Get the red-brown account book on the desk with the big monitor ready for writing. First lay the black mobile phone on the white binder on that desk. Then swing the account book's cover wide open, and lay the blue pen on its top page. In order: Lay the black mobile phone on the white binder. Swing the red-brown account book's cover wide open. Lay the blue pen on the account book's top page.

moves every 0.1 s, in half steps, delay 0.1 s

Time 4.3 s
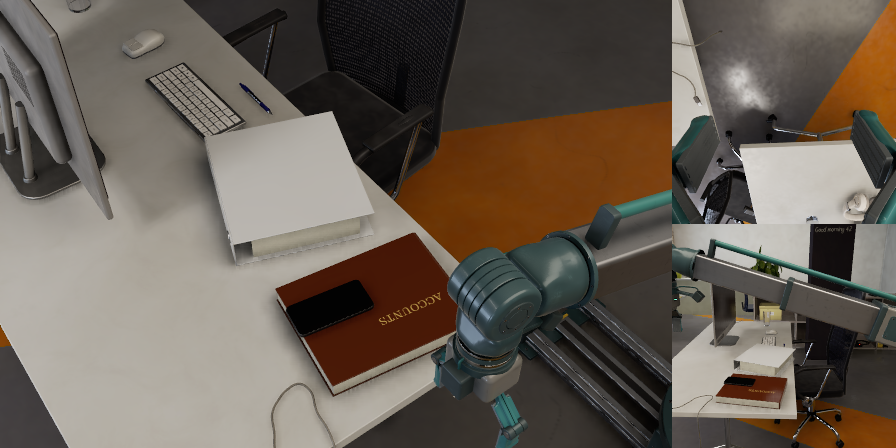C548 R536736387500600500559500419096e556686400

hold
B500497500
B500488500
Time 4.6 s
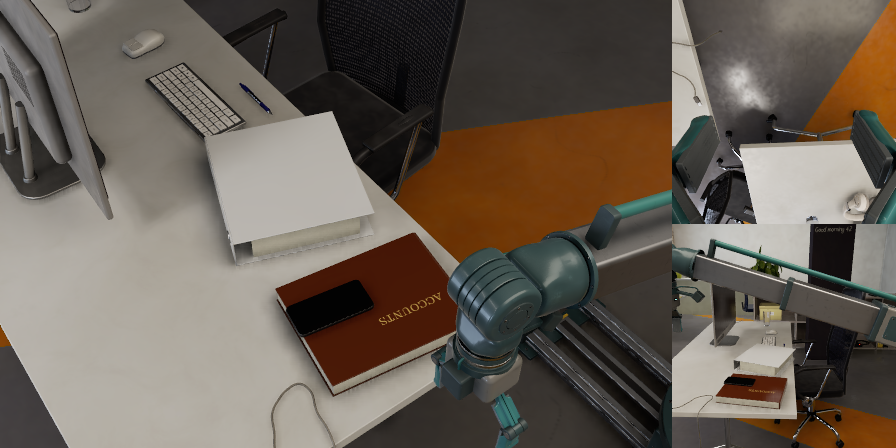C548 R536736387500600500559500419096e556686400

B500475500
B500461500
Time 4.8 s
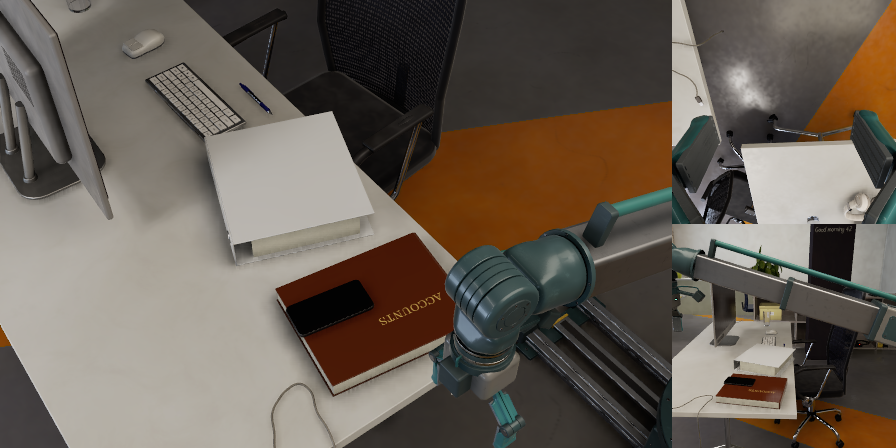C548 R534736389500600500559500419096e555686401

B500451500
B500443500
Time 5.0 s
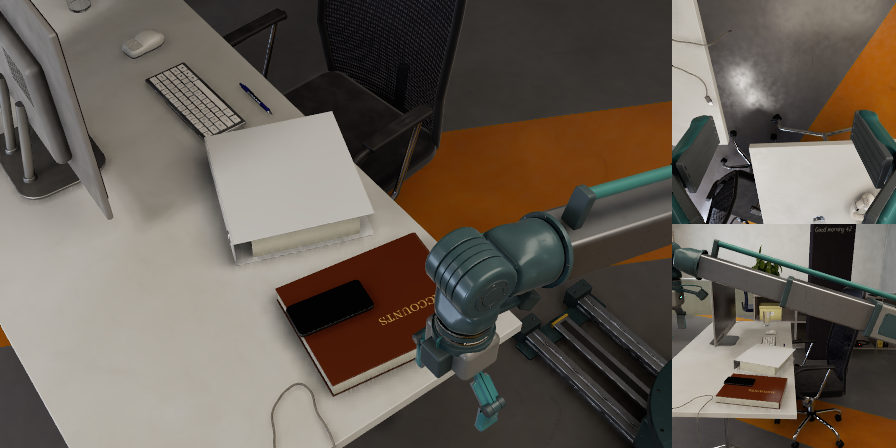C548 R529736396500600500559500419096e551686407

B500437500
B500434500
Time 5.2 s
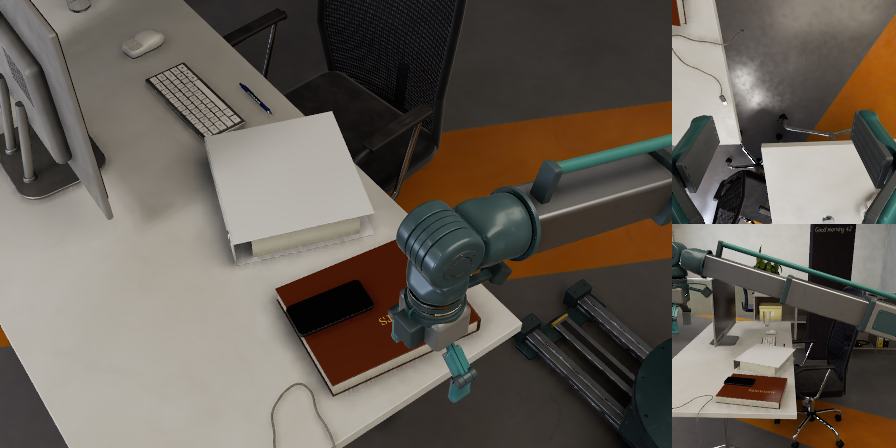C548 R522736406500600500559500419096e544686416

B500434500
B500436501
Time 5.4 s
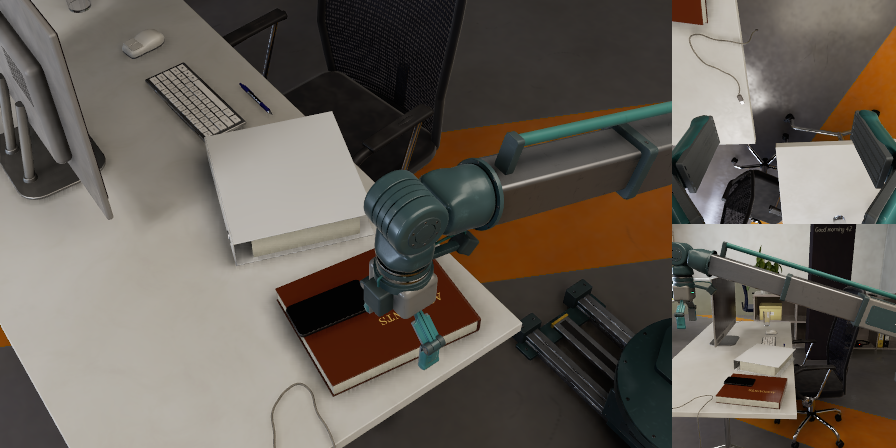C548 R513736418500600500559500419096e536686428

B499441501
B499448500
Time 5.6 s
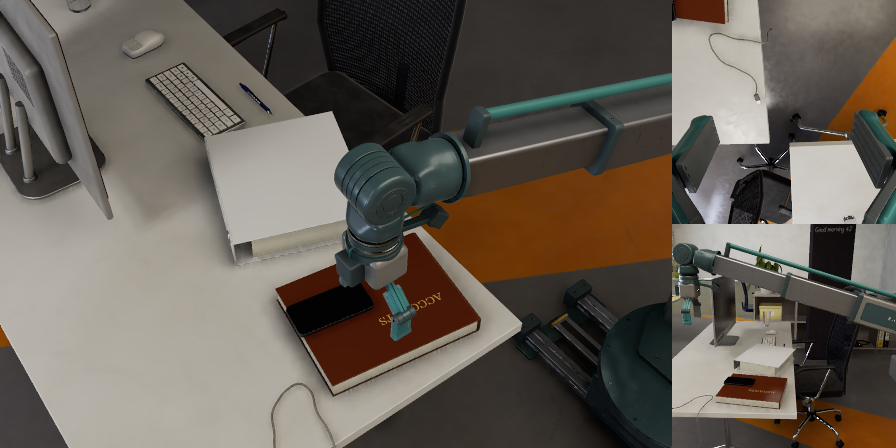C548 R505736428500600500559500419096e528686438

B500457500
B501468500
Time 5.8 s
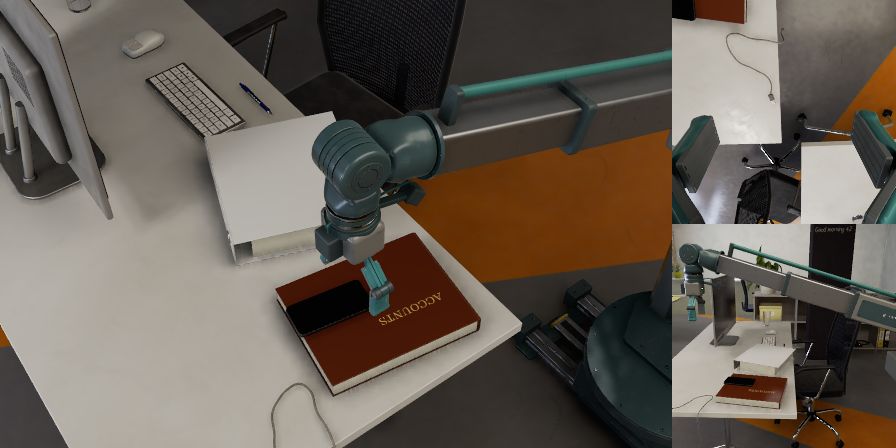C548 R499736437500600500559500419096e521686448

B500481500
hold
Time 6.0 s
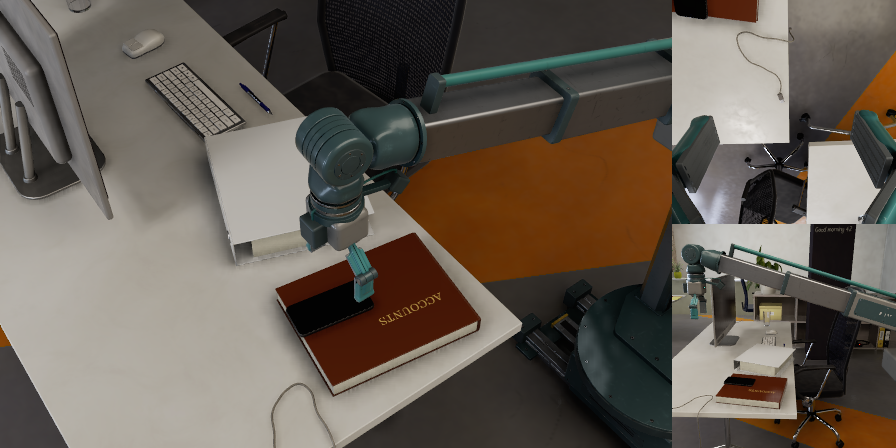C548 R495736442500600500559500419096e517686454

hold
hold
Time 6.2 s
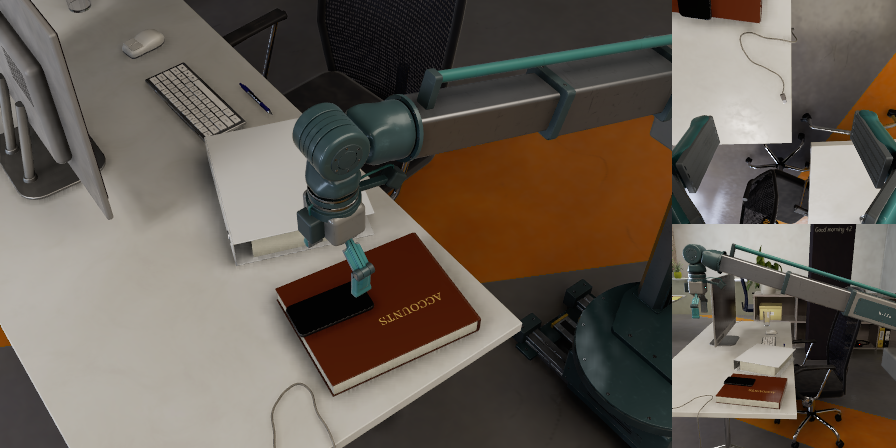C548 R495736443500600500559500419096e516686455

hold
hold
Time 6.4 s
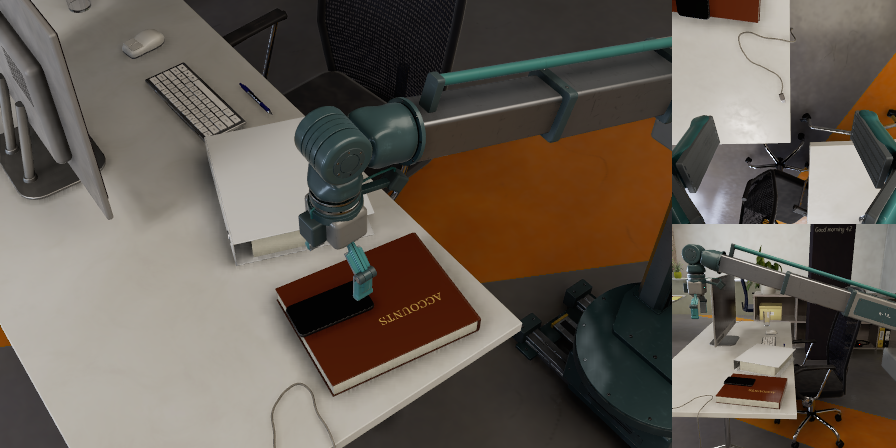C548 R495736442500600500559500419096e516686455

hold
hold
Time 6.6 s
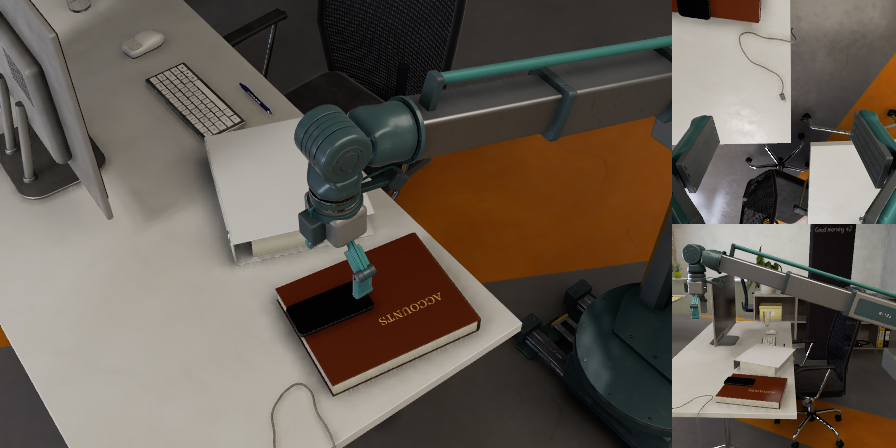C548 R495736442500600500559500419096e516686455

R502516514
R504532531500502500500
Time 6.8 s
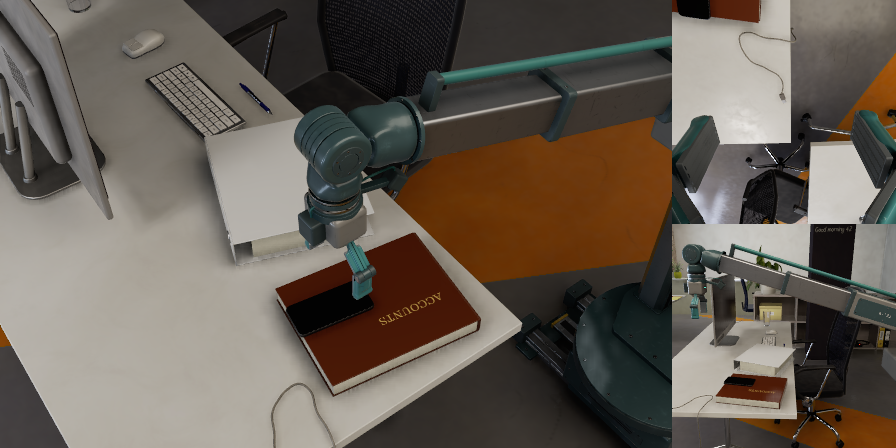C548 R495736442500600500559500419096e516686455

R506558555500504500500
R508576573500506500500
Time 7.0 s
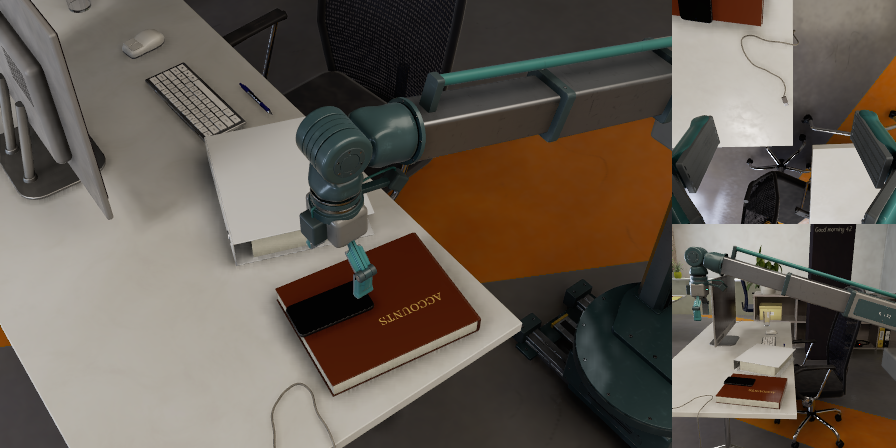C548 R496739445500600500559500419096e516688457

R510592587500506500500
R510596593500506500500
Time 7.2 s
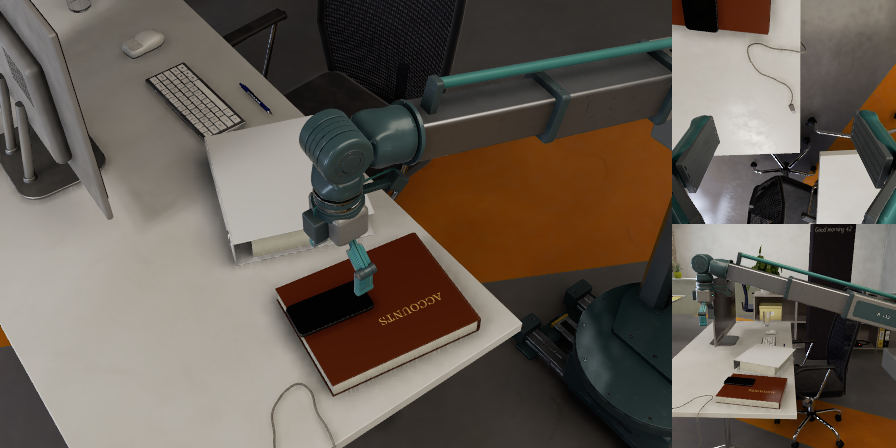C548 R496746452500600500557500418096e517693462

R510598593500506500500
R510598593500508500500
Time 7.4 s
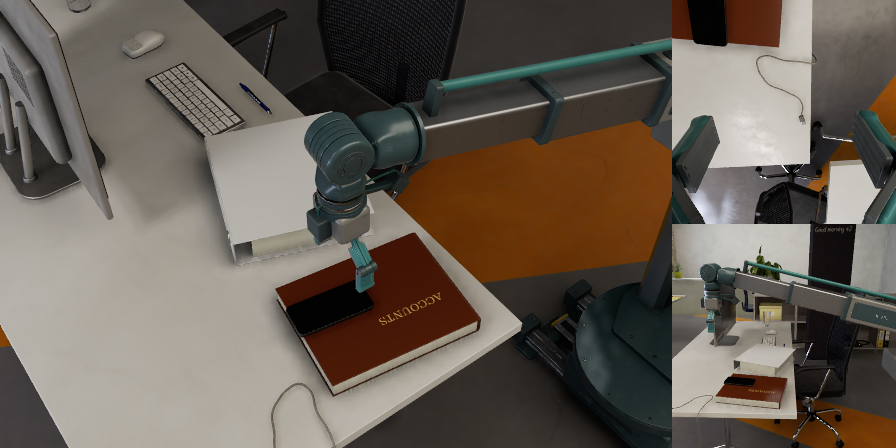C548 R497755460500600500556500417096e518701470

R510600593
R512598594500506500500
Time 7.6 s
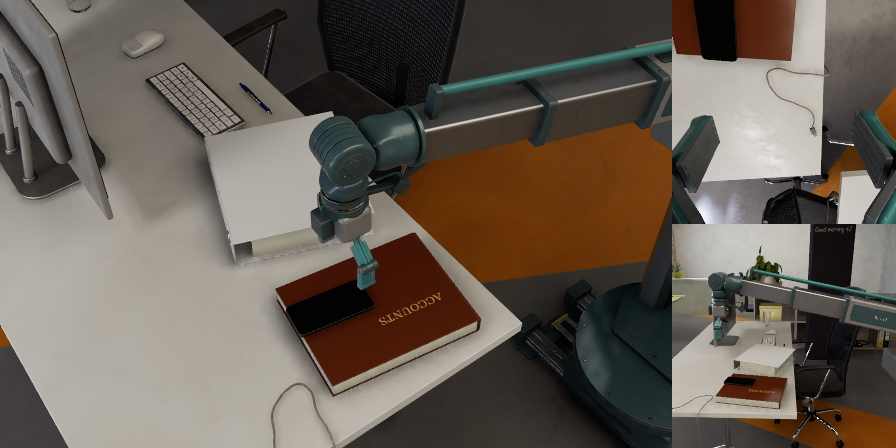C548 R498764468500600500554500416096e520709477

R512600594500506500500
R511598596502508501500
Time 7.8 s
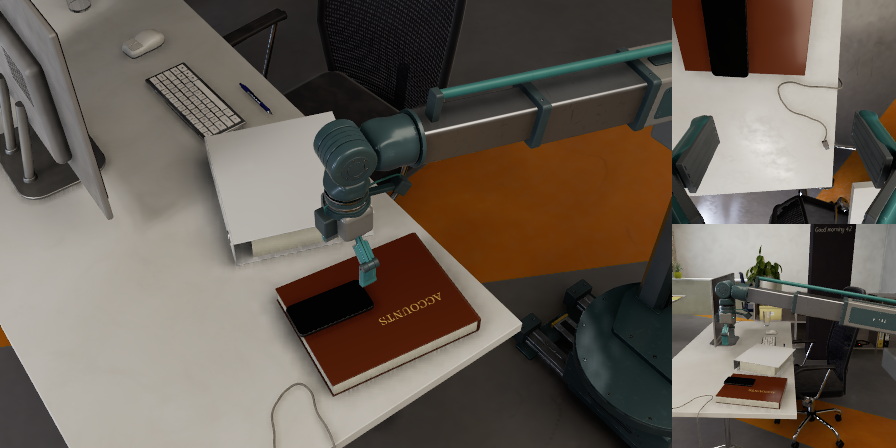C548 R499772477500600500553499415096e521717485

R510598593502508501500
R510598593
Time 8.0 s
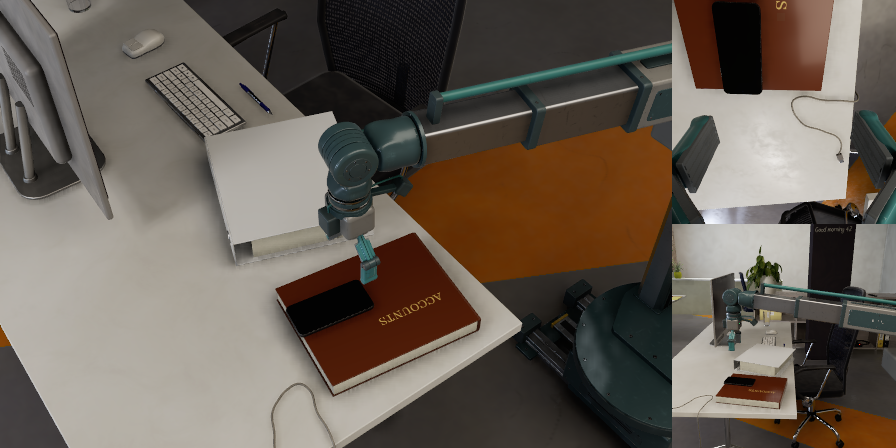C548 R499781485500600500551500414096e522724492

R510594590500506500500
R509588584500506500500
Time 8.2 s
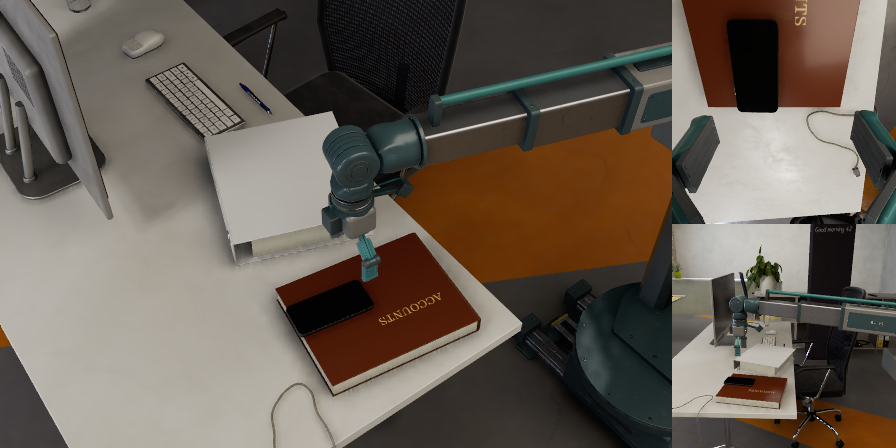C548 R500790493500600500549500413096e524732500

R508572569500506500500
R506552549
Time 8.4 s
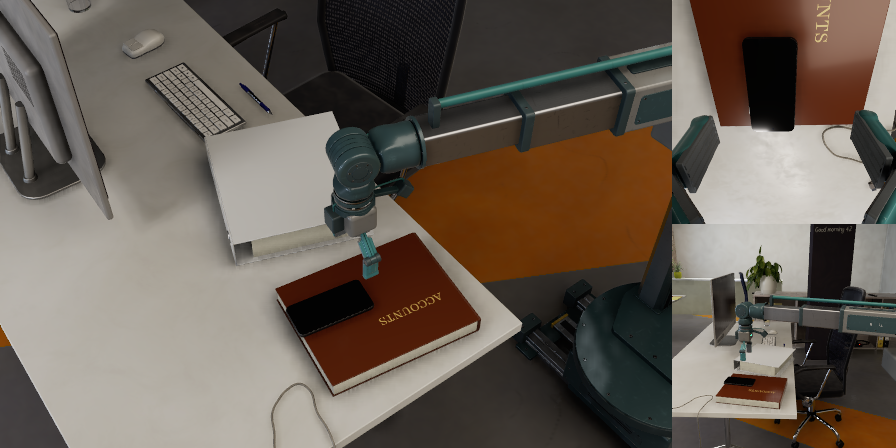C548 R501798500500600500547500412096e524739507

R504528528
hold
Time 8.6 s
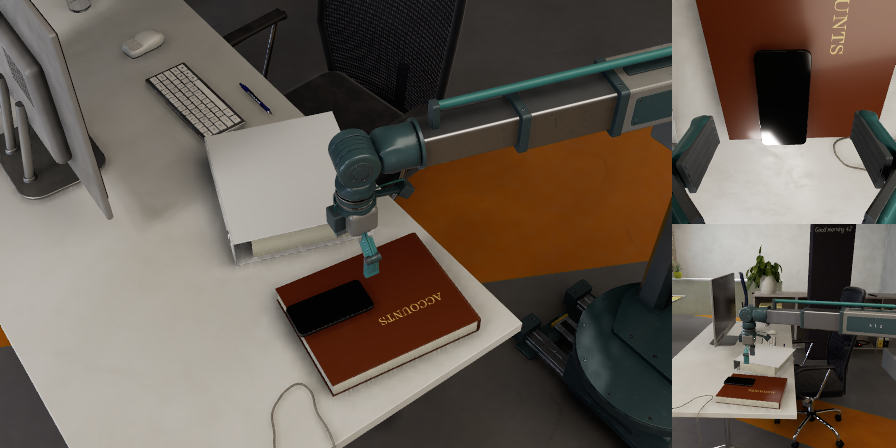C548 R501802505500600500546500411096e525743511

R500504503
hold
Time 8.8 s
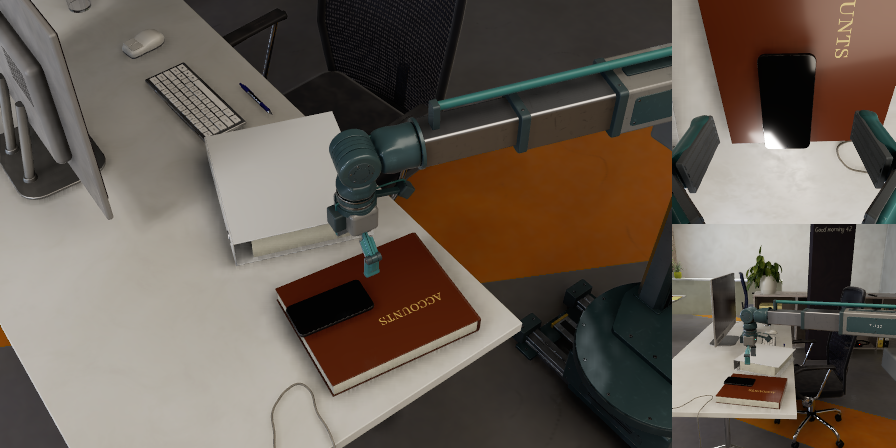C548 R501803505500600500546500411096e526745512

hold
R491516496
R481532488500502500500
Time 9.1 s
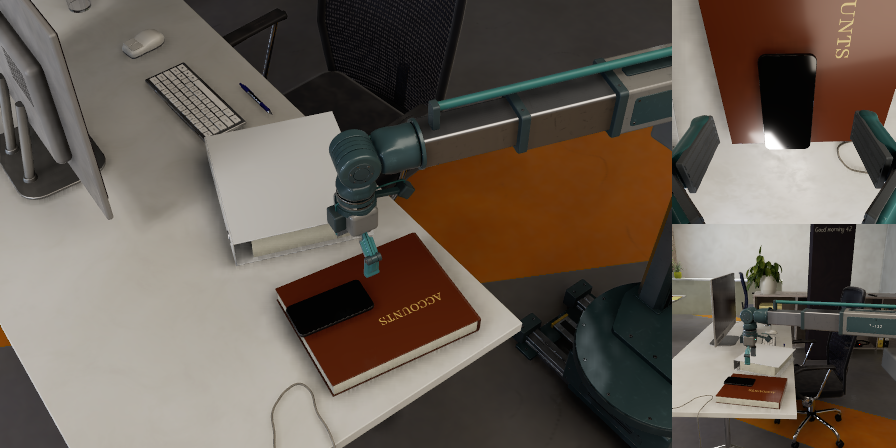C548 R501803505500600500546500411096e525745512

R464558481
R455574474500504500500
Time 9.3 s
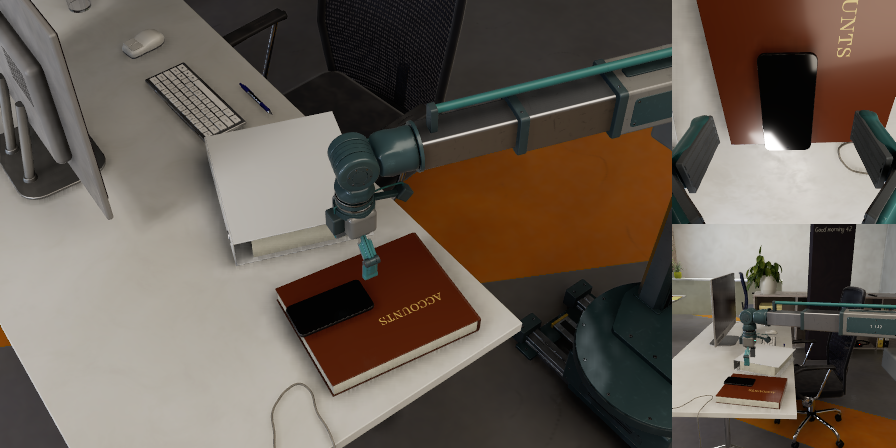C548 R500805505500600500546500411096e524747512

R450586473
R455586474500504500500
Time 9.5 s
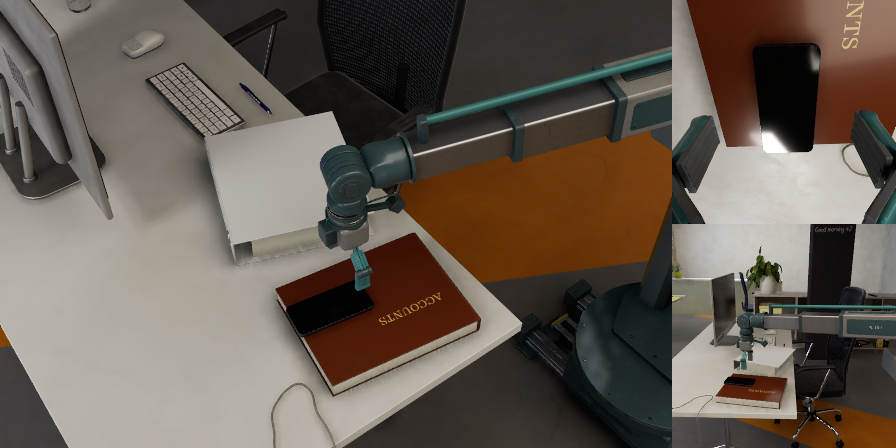C548 R497811503500600500545500411096e520752510

R464580481
R475570486
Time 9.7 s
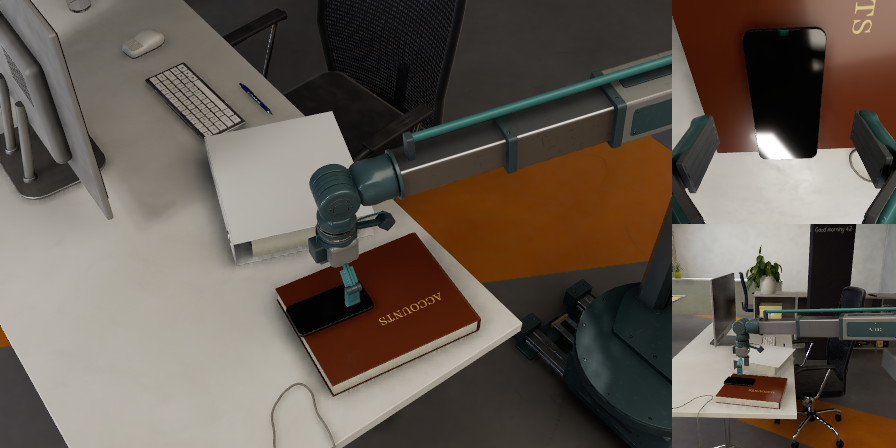C548 R492819500500600500544500410096e516759507

R486560492
R492548497
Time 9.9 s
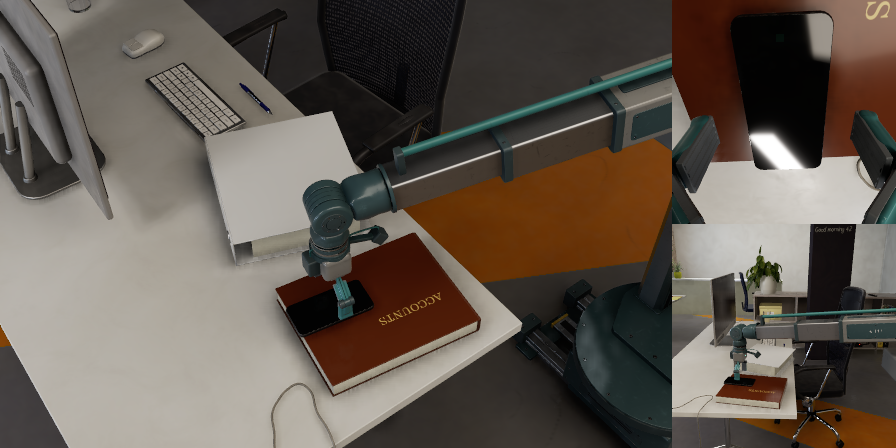C548 R490825499500600500544500410096e513765506

R497530498
R500514500
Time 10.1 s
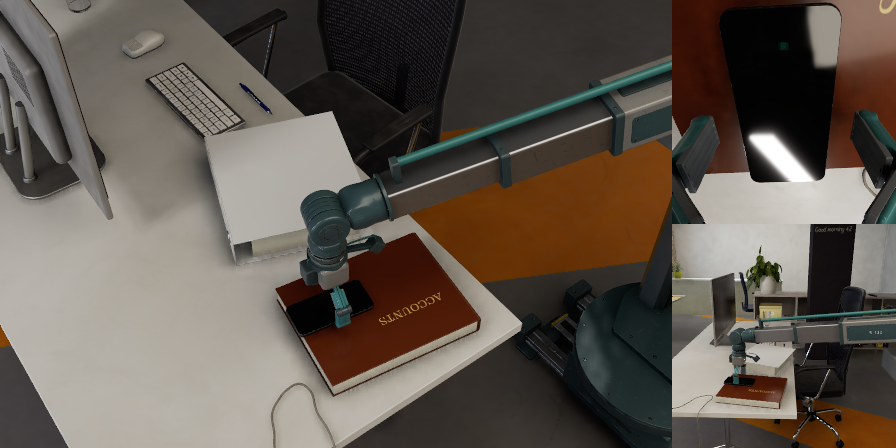C548 R489830498500600500544500410096e512769505

hold
hold
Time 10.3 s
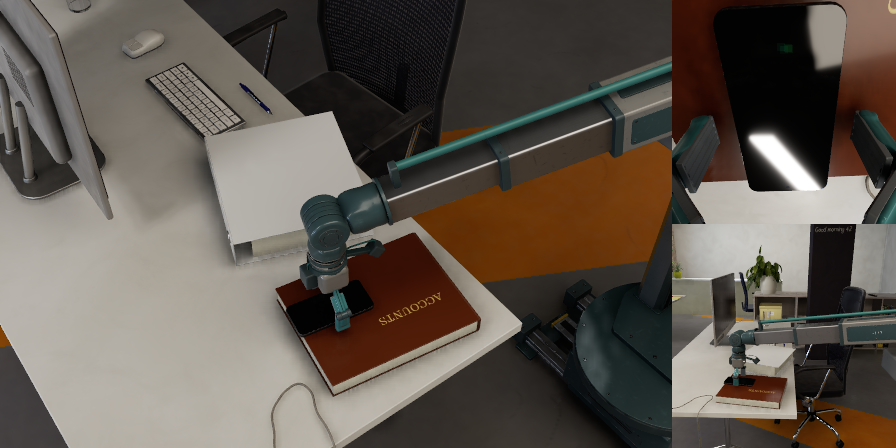C548 R489832498500600500544500410096e512770505

hold
R500500500500500500467
hold
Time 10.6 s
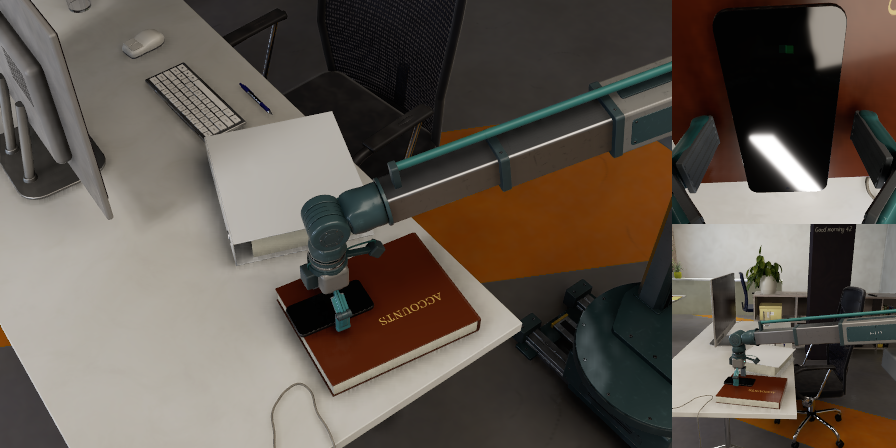C548 R489832498500600500544500410096e512770505

hold
hold
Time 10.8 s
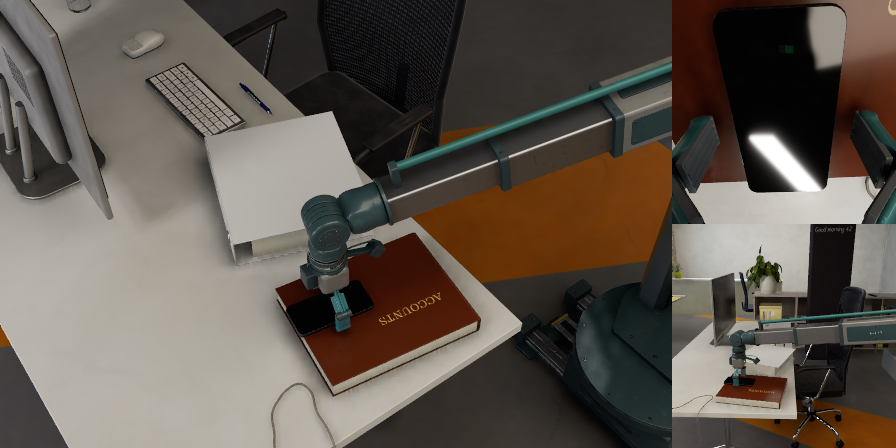C548 R489832498500600500544500410095e512770505

hold
hold
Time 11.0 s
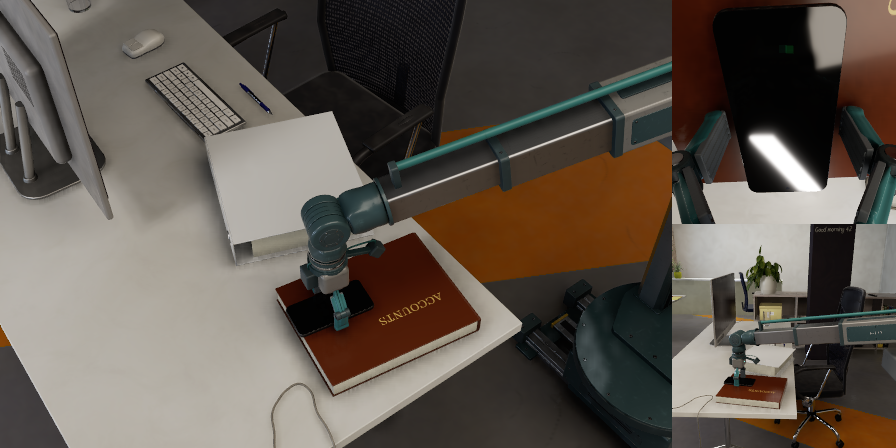C548 R489832498500600500544500410075e512770505

hold
hold
